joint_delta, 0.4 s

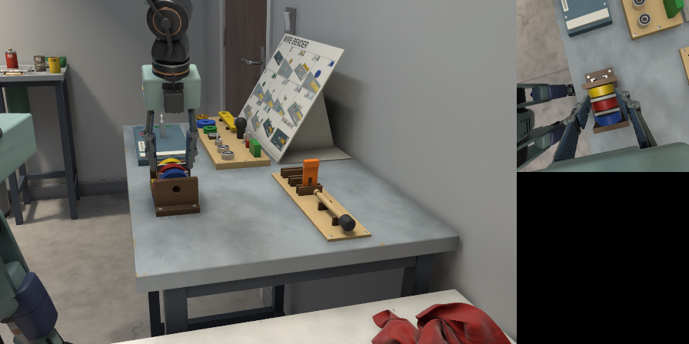R joints 19 21 27 130 13 33 74, 368 115 82, -6 28 -96, 98 20 0, 55. Torso joints 428. Base. Camera 470 -800 392, 7 94 -35, 100 -6 2

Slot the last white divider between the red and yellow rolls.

R493508495502494488505514
